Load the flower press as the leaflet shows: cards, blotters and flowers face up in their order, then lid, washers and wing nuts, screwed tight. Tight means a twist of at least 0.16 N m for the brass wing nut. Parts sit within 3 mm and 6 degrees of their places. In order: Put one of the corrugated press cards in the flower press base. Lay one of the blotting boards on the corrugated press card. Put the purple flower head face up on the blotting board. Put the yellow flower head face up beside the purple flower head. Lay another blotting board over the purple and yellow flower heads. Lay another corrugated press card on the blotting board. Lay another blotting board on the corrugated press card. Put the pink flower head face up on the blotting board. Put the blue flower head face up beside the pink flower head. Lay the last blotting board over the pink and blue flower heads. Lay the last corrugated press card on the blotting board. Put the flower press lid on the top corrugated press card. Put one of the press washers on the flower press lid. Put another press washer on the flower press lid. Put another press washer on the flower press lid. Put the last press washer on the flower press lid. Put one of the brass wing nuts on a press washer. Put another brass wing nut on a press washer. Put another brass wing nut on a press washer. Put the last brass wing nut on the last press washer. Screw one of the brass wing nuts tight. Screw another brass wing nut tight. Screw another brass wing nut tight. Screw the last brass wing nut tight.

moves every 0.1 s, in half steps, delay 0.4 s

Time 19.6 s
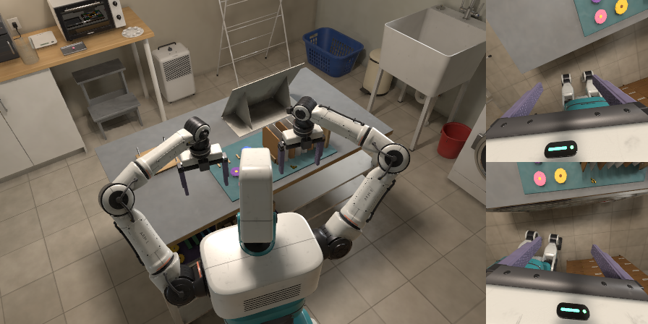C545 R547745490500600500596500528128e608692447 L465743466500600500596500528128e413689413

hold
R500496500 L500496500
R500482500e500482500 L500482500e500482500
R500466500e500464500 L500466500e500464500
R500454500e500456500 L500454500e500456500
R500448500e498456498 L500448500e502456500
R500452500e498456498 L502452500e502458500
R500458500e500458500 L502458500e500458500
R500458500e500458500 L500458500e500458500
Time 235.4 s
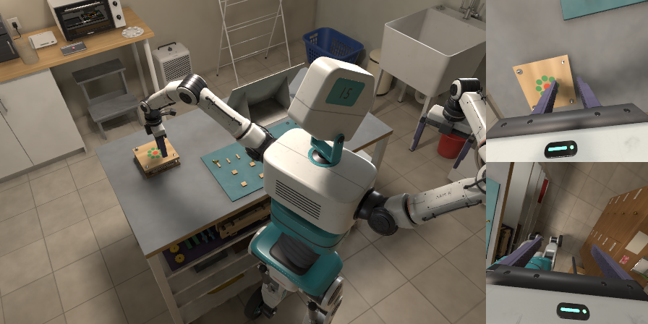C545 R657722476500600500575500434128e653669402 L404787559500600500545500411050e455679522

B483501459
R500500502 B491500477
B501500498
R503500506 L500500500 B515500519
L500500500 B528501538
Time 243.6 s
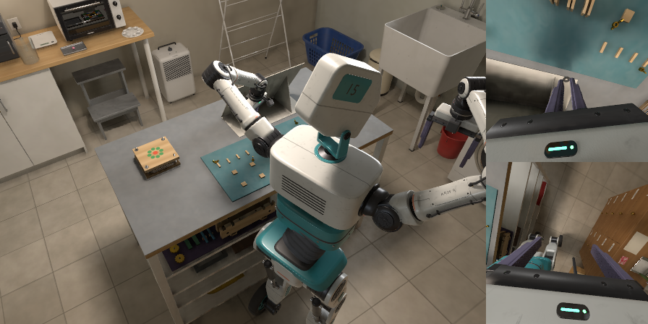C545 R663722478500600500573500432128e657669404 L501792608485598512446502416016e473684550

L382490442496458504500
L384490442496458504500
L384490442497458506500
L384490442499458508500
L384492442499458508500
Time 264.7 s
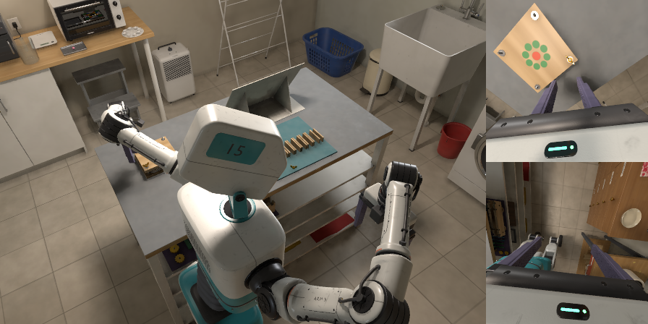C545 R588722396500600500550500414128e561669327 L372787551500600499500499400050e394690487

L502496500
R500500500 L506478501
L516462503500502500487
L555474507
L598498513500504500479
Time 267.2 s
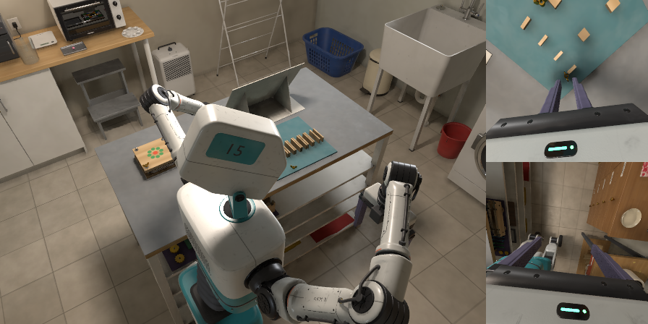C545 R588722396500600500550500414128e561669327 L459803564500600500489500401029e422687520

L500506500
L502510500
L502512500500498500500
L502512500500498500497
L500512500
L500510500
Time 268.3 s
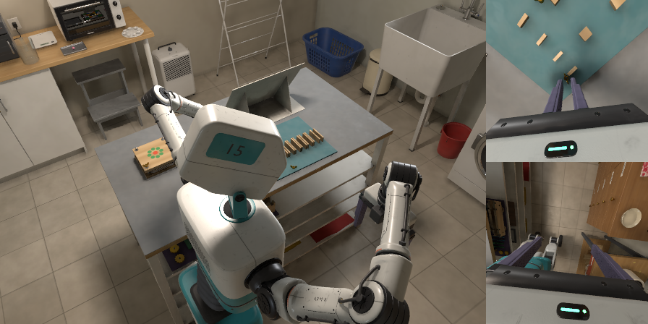C545 R588722396500600500550500414128e561669327 L459807564500600500489500401020e423689521

L500510502
L500508502
L500506500
hold
hold
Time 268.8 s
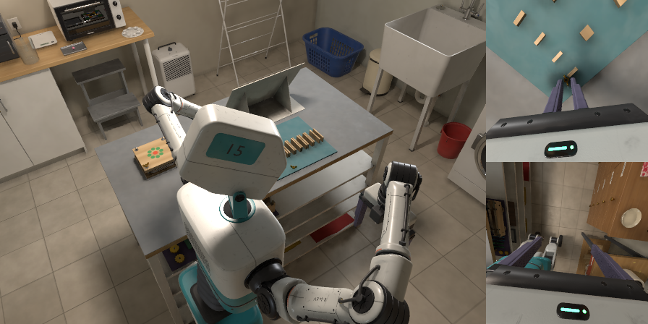C545 R588722396500600500550500414128e561669327 L460810564500600500490500401020e423691523

hold
hold
hold
L502500500
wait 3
L500500500500500500480
hold
hold
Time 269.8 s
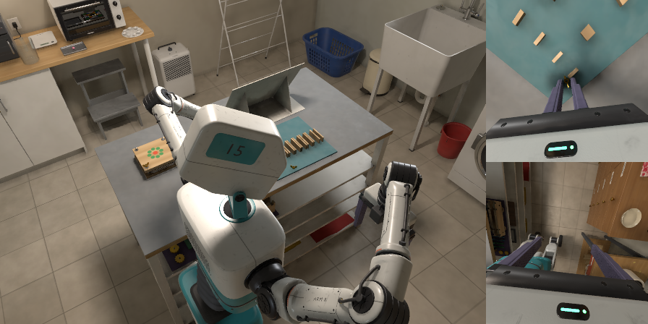C545 R588722396500600500550500414128e561669327 L460811564500600500489500401020e424691523

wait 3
L500488500
L500466500500498500500
L492440501500492500500
L478420504500484500500
L449430509500472500500
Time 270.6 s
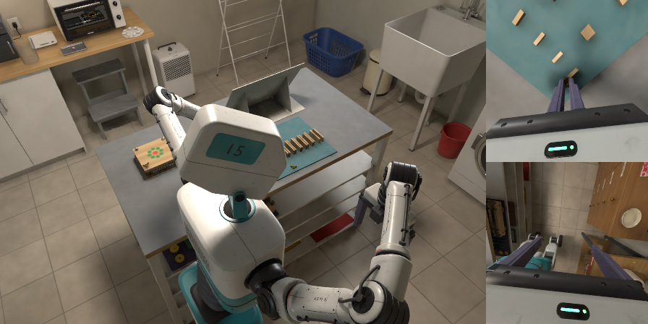C545 R588722396500600500550500414128e561669327 L460811564500600500489500401012e424691523

L409458514498460500500
L385480518498454500500e469492467
L377486519500452502500e469498473
L375488519500452502500
L375486519500454502500
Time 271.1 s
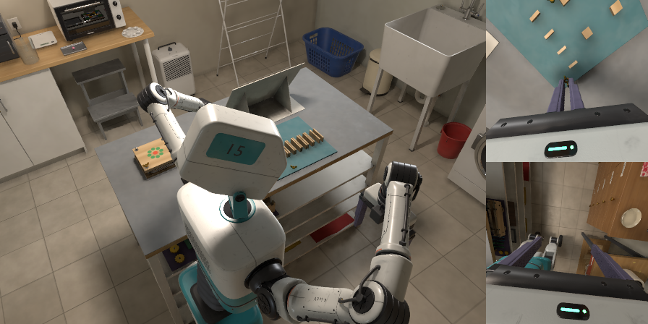C545 R588722395500600500550500414128e561669327 L454796565500600501502501400012e421682515

L377488519500454502500
L377488521500452502500
L377488519500452502500
L377486519500452502500e480532506
L377486519500452502500
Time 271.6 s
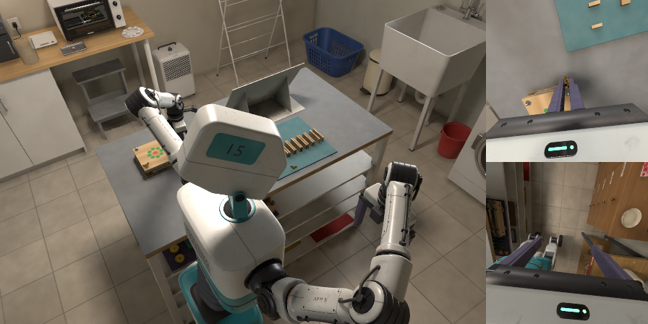C545 R588722396500600500550500414128e561669327 L421791570501600500545499411012e413682508

L377488519500452502500
L389490518500454502500
L409494516500460502500
L441500511500472502500
L474510506500484504500
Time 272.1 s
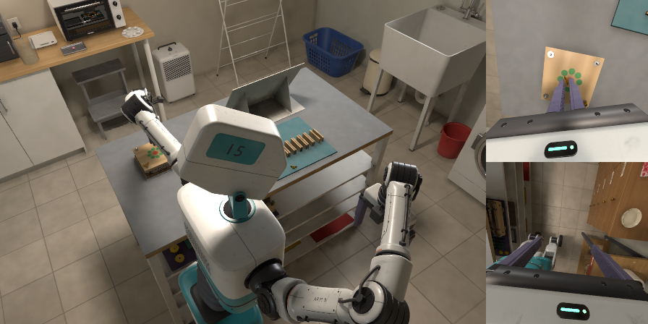C545 R588722396500600500550500414128e561669327 L388788575501600500580499440012e408690509

L494516501
L500516500
L498516500
L500516500
L500512500
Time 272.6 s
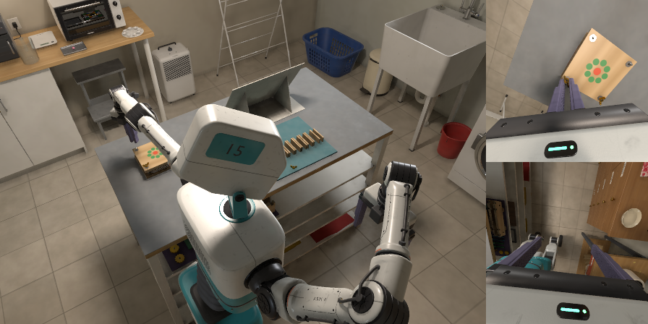C545 R588722396500600500550500414128e561669327 L368787578500600500595500468012e406703516

hold
hold
hold
L500500500
hold
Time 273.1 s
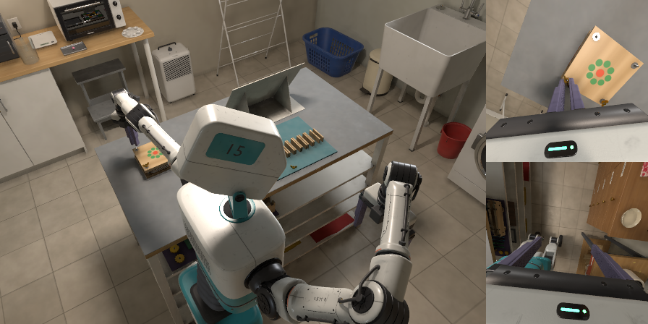C545 R588722396500600500550500414128e561669327 L368791578499600500595500468012e406704516

hold
L500502498
L497504494
L497504492
L497504492
L497504490
L497506490
L497506492
L498508496
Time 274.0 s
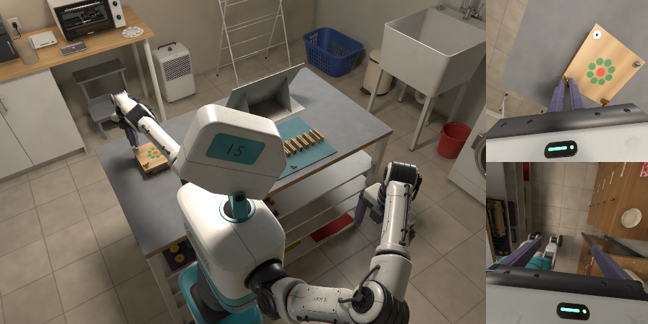C545 R588722396500600500550500414128e561669327 L367792577499600500595501468012e406704516

L500510498
L502510500
L500510500
L500510500
L500510500
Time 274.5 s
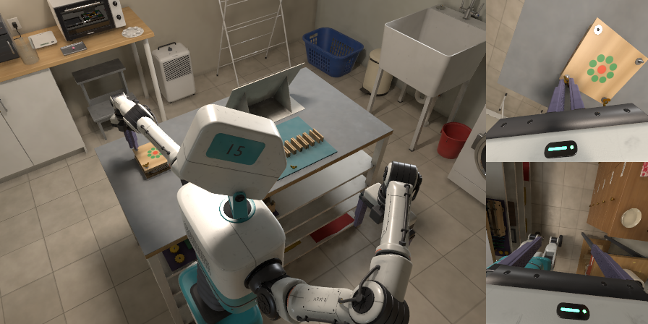C545 R588722396500600500550500414128e561669327 L367794575499600500595501468012e405703514

L500510500
L500508500
L500500500
hold
hold
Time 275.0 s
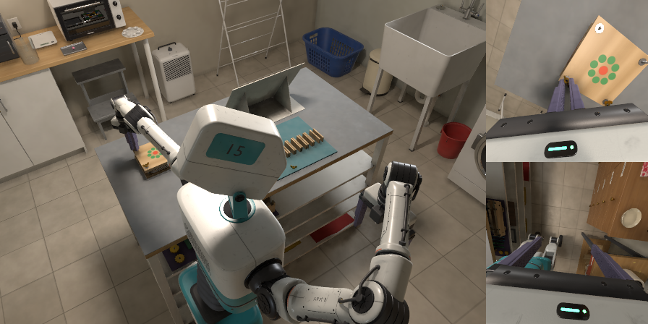C545 R588722396500600500550500414128e561669327 L367797575499600500595501468012e405704515

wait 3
L498500502500548500500
L496500504500596500500
L497500506500614500500
L497500506502616500500
L499500506502616500500
